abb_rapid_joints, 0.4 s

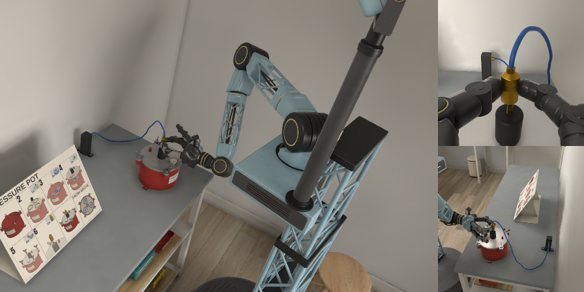R joints 34 85 19 133 -38 -102 51, 614 23 206, 98 18 -9, 18 -98 1, 14, tips 0 -21 175, 30 103 173, 0 17 177, -30 94 176. Torso joints 755. Camera -314 1270 1355, 39 -72 -58, -77 -60 23
MoveAbsJ [33.8,84.9,19.3,133.1,-38.2,-102.3,51.1], vmax, fine, tool0;
g_MoveTo 14.0;
Set_thumb [0.0,-20.6,174.6];
Set_index [30.3,103.4,173.1];
Set_middle [0.0,16.6,177.2];
Set_ring [-30.3,94.5,176.2];
Set_torso [755.3];

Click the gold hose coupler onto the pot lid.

MoveAbsJ [34.6,86.0,19.4,132.3,-39.1,-101.6,50.6], vmax, fine, tool0;
g_MoveTo 0.4;
Set_thumb [0.0,8.0,160.0];
Set_index [30.3,108.2,169.8];
Set_middle [0.0,-27.3,151.2];
Set_ring [-30.3,94.4,176.2];
Set_torso [752.7];
